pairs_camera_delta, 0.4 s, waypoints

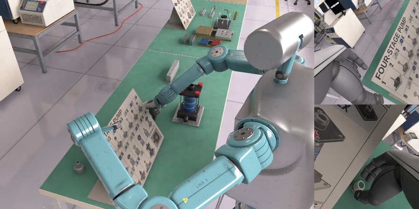R -43 77 1437, 0 79 61, -80 -37 47, 30, tips 15 24 124, 24 69 125, 6 69 125. L -214 145 909, 11 73 68, 61 49 -62, 44, tips 15 -6 124, 15 -87 125, 6 -44 74. Base. Camera 1783, 0 -79 -62

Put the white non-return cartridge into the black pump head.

R: position x=+0 y=+8 z=+6 rotation rx=+0.0 ry=-0.1 rz=+0.1 grip=-1 thumb thumb_x=+0 thumb_y=+2 thumb_z=+0 index index_x=+0 index_y=-2 index_z=+0 middle middle_x=+0 middle_y=-2 middle_z=+0 | L: grip=-1 thumb thumb_x=+0 thumb_y=+0 thumb_z=+0 index index_x=+0 index_y=+0 index_z=+0 middle middle_x=+0 middle_y=+0 middle_z=+0 | base forward=+0 left=+0 turn_left=+0.0
